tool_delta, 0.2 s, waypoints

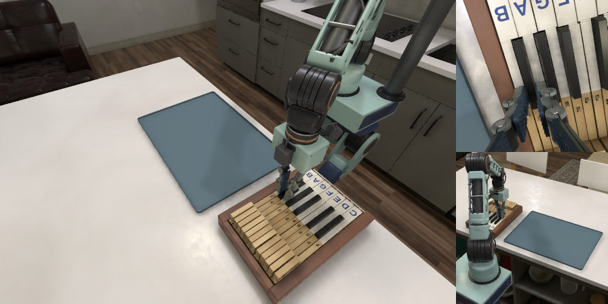R 143 490 343, 1 100 -1, 56 -1 -83, 13. Base. Camera 562, 0 72 69, 100 1 0

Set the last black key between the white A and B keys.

R500500500500500500512 B500500500
